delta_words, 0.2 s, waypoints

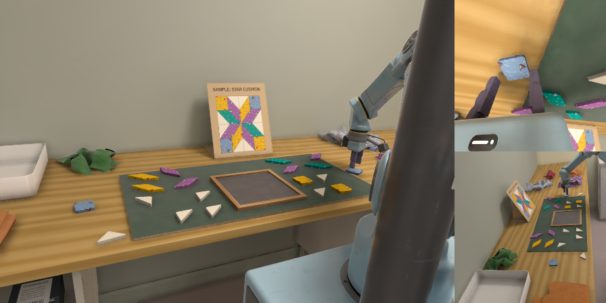R 445 367 1004, 0 100 0, -65 0 -76, 52. Base. Camera 405, 1 32 95, 100 -4 0

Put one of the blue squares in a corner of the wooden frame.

R right 1 down 11 away 2 B500500500
